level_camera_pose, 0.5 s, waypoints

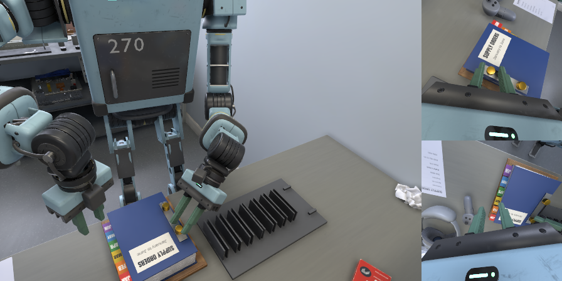R -215 480 335, -1 100 -1, 48 1 87, 30. L -37 554 390, -48 71 -52, -73 0 68, 30. Base. Camera 1385, 4 61 80, 100 -7 0
R446620334499600499548501587030 L491639347452571448427500568030 B500500500

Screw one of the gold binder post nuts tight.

R449621336500600499546501589030 L505631355
